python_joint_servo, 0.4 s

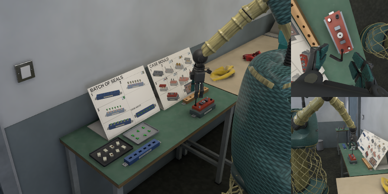R joints 125 17 34 109 -62 -43 -9, 685 -70 144, 0 0 -100, -95 32 0, 72. Torso joints 708. Base. Camera -655 904 1058, 78 -37 -50, -43 -90 0
arm.servo_j([2.178, 0.296, 0.592, 1.909, -1.081, -0.744, -0.153])
arm.gripper.move(0.072)
torso.move(0.708)
base.move(0.000, 0.000, 0.000)

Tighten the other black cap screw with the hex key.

arm.servo_j([2.102, 0.390, 0.709, 1.910, -1.213, -0.857, -0.970])
arm.gripper.move(0.027)
